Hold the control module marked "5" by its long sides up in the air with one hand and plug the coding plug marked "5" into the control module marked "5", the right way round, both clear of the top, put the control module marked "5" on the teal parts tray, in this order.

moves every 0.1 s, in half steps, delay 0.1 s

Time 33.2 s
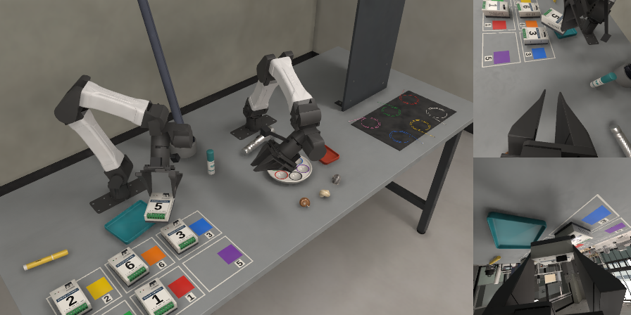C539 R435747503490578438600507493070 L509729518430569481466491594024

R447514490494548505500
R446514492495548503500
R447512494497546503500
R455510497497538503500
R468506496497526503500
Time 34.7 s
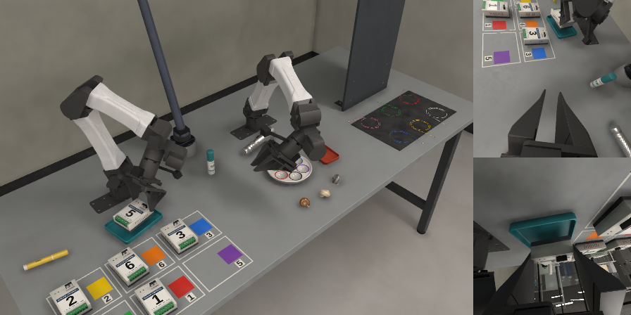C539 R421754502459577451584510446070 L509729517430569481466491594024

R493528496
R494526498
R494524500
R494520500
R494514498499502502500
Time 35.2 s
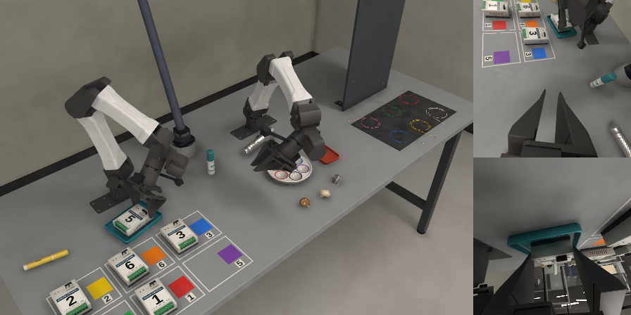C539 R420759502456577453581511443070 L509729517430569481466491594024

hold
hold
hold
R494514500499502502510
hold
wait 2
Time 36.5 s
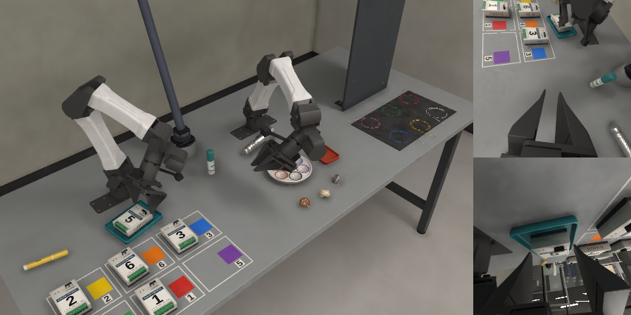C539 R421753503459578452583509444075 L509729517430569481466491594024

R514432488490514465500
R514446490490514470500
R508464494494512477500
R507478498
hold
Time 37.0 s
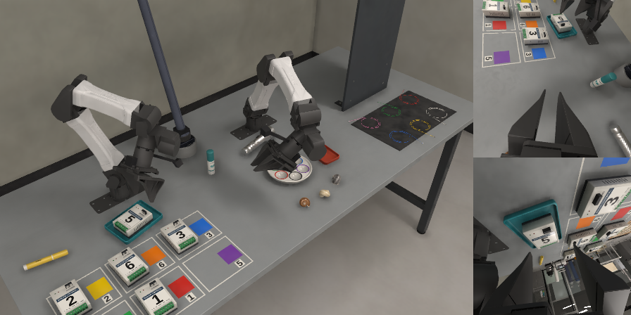C539 R423742501471581450581493441075 L509729517430569481466491594024

hold
R505494497
hold
hold
hold
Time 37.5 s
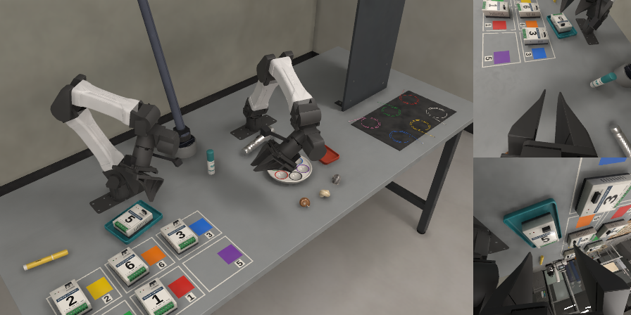C539 R423742501471581450580492441075 L509729517430569481466491594024

hold
hold
hold
hold
hold
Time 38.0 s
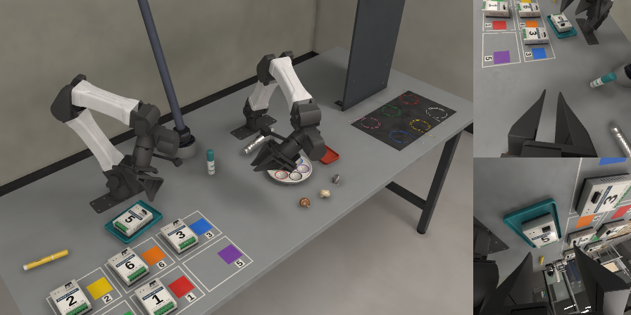C539 R423742501471581450580492441075 L509729517430569481466491594024

done
